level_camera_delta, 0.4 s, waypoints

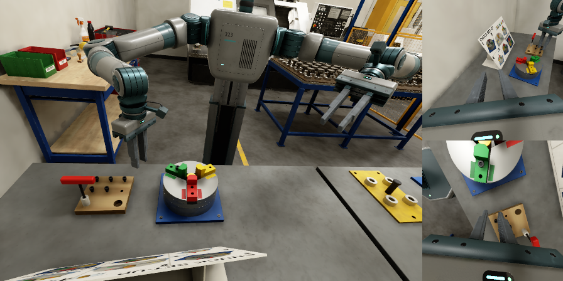R -180 444 505, 0 100 0, -39 0 -92, 28. L 342 214 457, -63 54 -55, -66 1 75, 32. Base. Camera 567, 7 56 83, 99 -12 0

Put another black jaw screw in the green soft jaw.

R443552503500501500500 L500500500 B500500500
